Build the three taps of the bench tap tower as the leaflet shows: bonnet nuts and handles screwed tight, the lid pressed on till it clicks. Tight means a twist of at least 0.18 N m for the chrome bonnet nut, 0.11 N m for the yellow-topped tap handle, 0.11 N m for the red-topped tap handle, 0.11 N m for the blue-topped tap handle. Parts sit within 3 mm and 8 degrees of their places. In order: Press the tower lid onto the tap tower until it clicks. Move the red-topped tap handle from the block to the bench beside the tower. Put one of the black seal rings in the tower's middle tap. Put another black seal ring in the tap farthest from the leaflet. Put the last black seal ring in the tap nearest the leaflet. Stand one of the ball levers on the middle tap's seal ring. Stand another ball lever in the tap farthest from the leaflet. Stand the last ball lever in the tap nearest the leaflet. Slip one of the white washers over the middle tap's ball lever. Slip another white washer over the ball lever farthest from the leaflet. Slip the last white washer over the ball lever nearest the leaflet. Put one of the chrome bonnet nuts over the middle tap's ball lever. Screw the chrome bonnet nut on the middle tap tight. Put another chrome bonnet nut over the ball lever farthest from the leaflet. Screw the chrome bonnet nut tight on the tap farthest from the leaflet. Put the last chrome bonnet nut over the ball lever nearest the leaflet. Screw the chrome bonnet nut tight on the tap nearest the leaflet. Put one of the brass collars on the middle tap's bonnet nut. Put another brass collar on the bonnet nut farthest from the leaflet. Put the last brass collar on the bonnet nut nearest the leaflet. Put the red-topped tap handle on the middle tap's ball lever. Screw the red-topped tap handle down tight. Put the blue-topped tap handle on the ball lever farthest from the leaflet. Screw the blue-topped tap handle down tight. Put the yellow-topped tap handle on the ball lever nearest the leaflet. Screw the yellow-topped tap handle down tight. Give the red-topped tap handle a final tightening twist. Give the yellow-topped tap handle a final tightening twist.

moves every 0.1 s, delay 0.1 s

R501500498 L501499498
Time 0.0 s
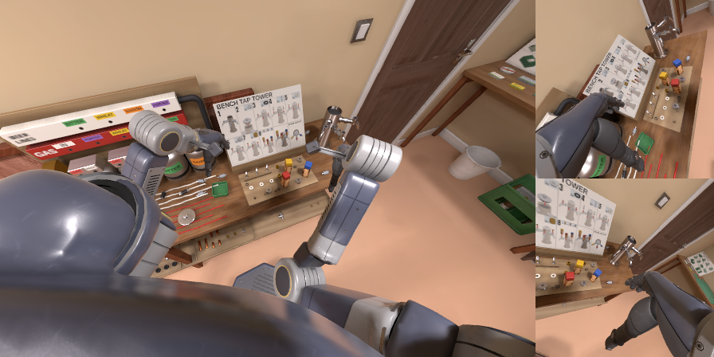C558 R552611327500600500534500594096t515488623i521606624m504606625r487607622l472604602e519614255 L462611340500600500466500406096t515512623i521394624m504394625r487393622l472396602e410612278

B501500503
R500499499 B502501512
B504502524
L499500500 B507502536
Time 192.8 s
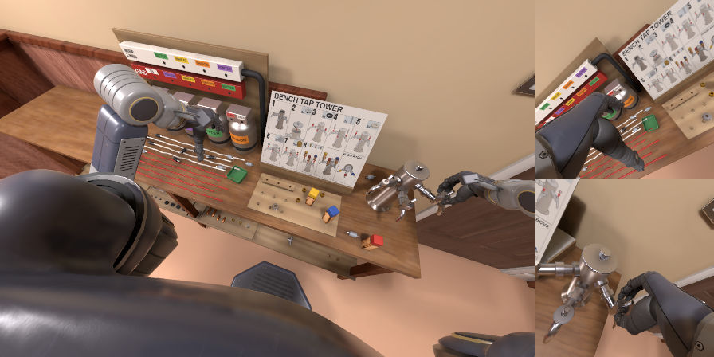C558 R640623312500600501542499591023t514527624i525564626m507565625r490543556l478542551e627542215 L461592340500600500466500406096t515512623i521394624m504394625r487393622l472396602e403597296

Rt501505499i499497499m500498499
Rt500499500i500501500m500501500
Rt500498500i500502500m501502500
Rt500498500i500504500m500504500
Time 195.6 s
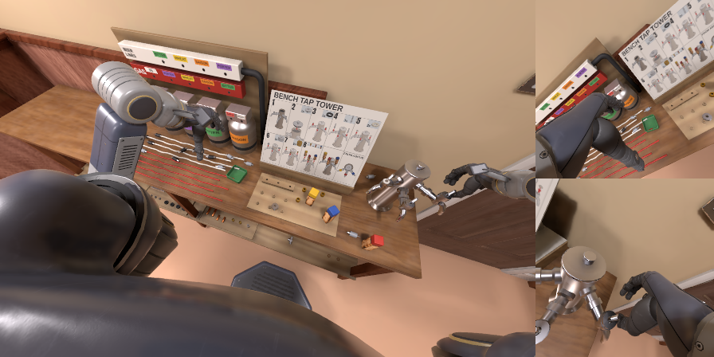C558 R645621316500600500542499591036t511524624i523575626m507575626r490540566l478539560e627543217 L461591340500600500466500406096t515512623i521394624m504394625r487393622l472396602e402596296

R482500503t507491501e500493507
R485500511t510495501
R493500515t510501500
R500500517t508507500
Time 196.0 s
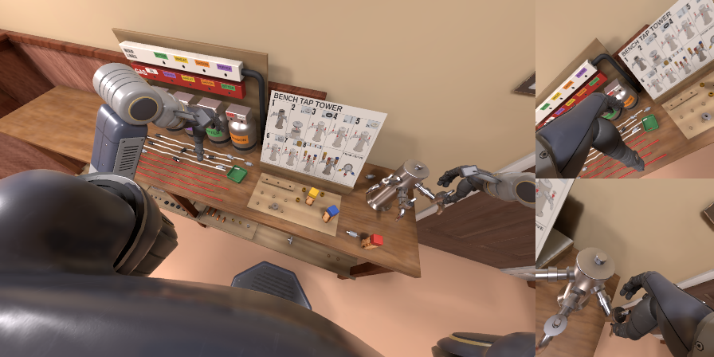C558 R640622318500600500542500591053t514507625i523575626m507575626r490540566l478539560e628543222 L461591341500600500466500406096t515512623i521394624m504394625r487393622l472396602e403597297

R504499518t504512500
R506499518t500515500
R511499512t497513499
R516499504t496504500
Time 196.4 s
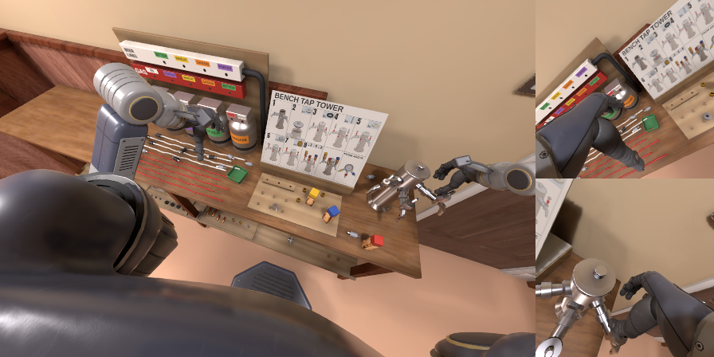C558 R642622325500600500542500591043t521518625i523575626m507575626r490540566l478539560e629545227 L461591340500600500466500406096t515512623i521394624m504394625r487393622l472396602e403597296

R516499494t495500500
R512499486t496498500e500501490
R502499483e499494487
R492499484e499495488
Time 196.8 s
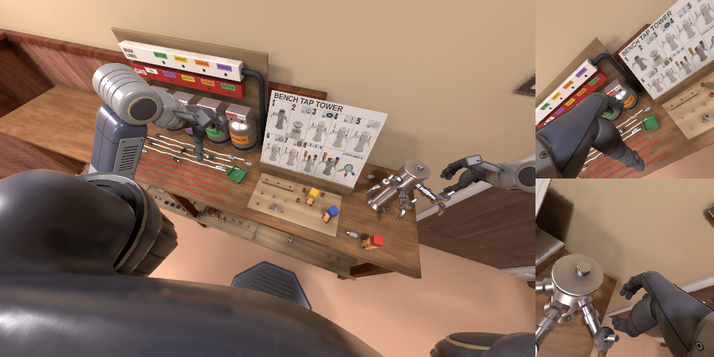C558 R648622322500600500542500591041t516519624i523575626m507575626r490540566l478539560e628545223 L461591340500600500466500406096t515512623i521394624m504394625r487393622l472396602e403597296

R489500485e499496490
R490500486t501495501e499496491
R487500490t503491502e499496495
R483500495t505490502e499496500
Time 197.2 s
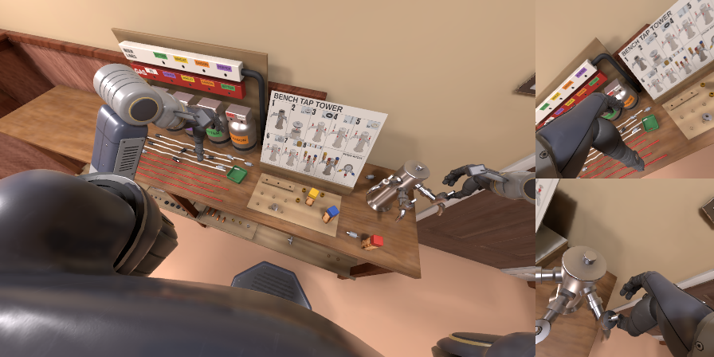C558 R645623316500600500542500591036t511525623i523575626m507575626r490540566l478539560e627544218 L461592340500600500466500406096t515512623i521394624m504394625r487393622l472396602e403597295

R482500503t508490502
R485500510t511494501
R492500515t511500500
R500500517t509506500
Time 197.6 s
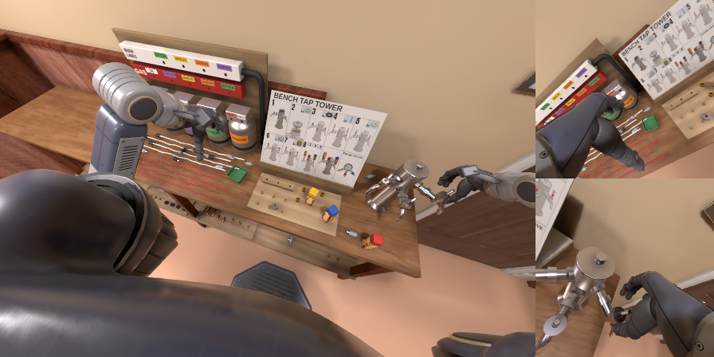C558 R640622318500600500542500591053t514507625i523575626m507575626r490540566l478539560e628543222 L461591341500600500466500406096t515512623i521394624m504394625r487393622l472396602e403597297

R504499518t505511500
R505499519t500515499
R511499513t497513499
R516499504t495504500e501505507
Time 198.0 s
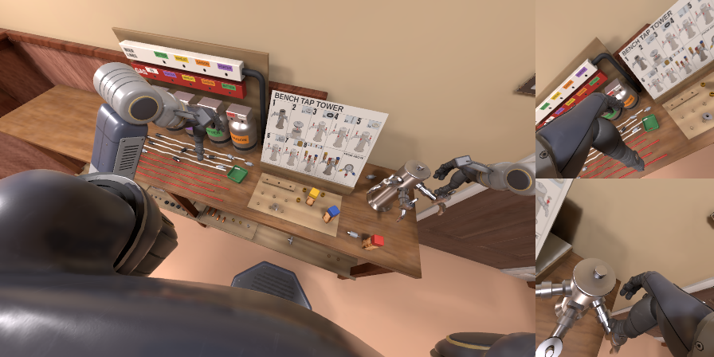C558 R642622325500600500542500591043t521517624i523575626m507575626r490540566l478539560e629546227 L461591340500600500466500406096t515512623i521394624m504394625r487393622l472396602e403597296

R517499493t495500500e500501496
R512499485t496498500e500501490
R502499483
R492499484t499499500
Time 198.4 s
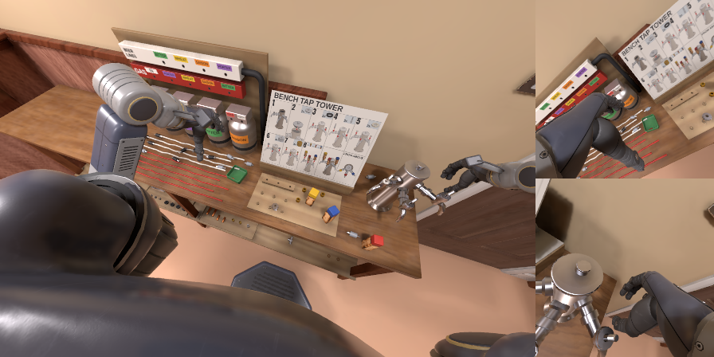C558 R648622322500600500542500591041t516519624i523575626m507575626r490540566l478539560e629546223 L461591340500600500466500406096t515512623i521394624m504394625r487393622l472396602e403597296

R490500485
R490500486t501495501
R486499490t503492501
R483500495t505490502
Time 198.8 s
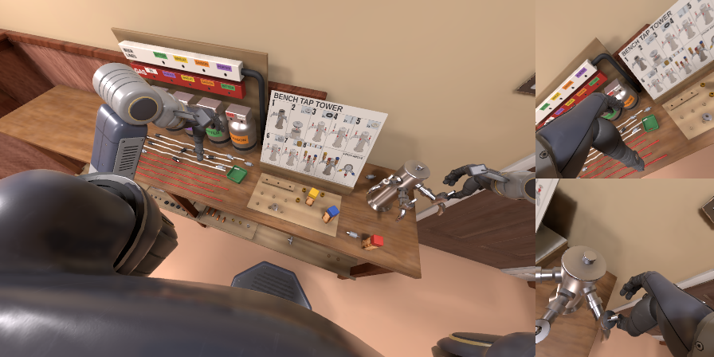C558 R645622316500600500542499591036t511525623i523575626m507575626r490540566l478539560e627544218 L461591340500600500466500406096t515512623i521394624m504394625r487393622l472396602e402597296

R483500503t507490502
R485500510t510494501e501498513
R492501515t511500501e501499516
R500501517t510505500
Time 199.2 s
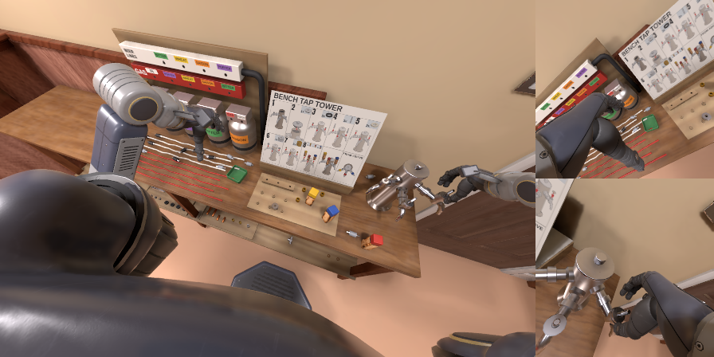C558 R640622318500600500542500591052t513508625i523575626m507575626r490540566l478539560e628543222 L461591341500600500466500406096t515512623i521394624m504394625r487393622l472396602e403597297

R504500518t506511500
R506500519t501515500
R511500513t498513499
R516499504t495505500
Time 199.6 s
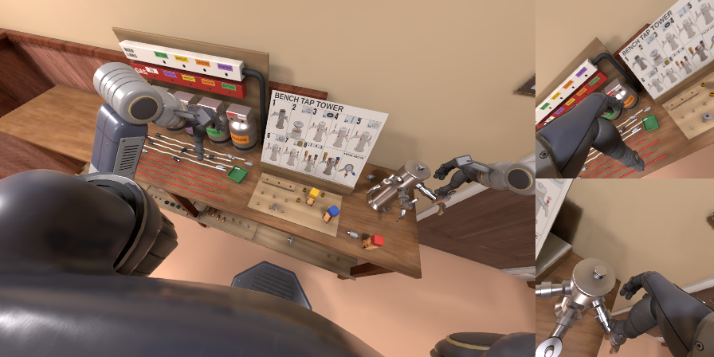C558 R642622325500600500542500591043t521517625i523575626m507575626r490540566l478539560e629545227 L462591340500600500466500406096t515512623i521394624m504394625r487393622l472396602e403597296

R516498493t495500500
R512499485t495498500e500500489
R502499483
R492499484
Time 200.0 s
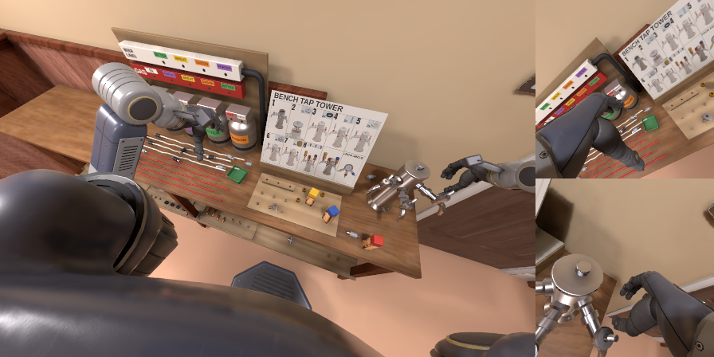C558 R648622322500600500542500591041t516519625i523575626m507575626r490540566l478539560e629546223 L461591340500600500466500406096t515512623i521394624m504394625r487393622l472396602e403597296

R489500486
R490500487
R487500490t504492501
R483500493t506490502
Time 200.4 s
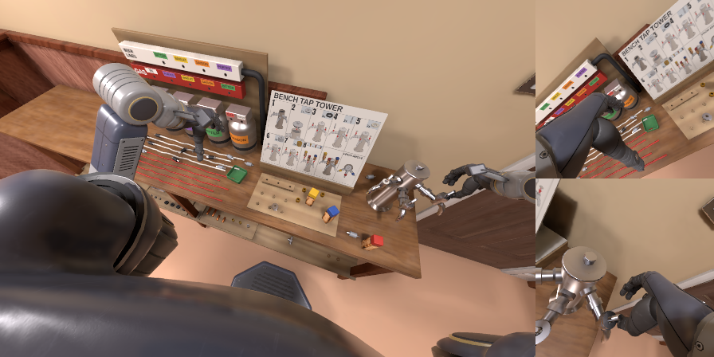C558 R645622316500600501542499591035t511526623i523575626m507575626r490540566l478539560e628544218 L461591340500600500466500406096t515512623i521394624m504394625r487393622l472396602e403597296

R483502491t508489502
R486503489t510492501e498494493
R492503492t506498500e499496496
R498501496t499502500
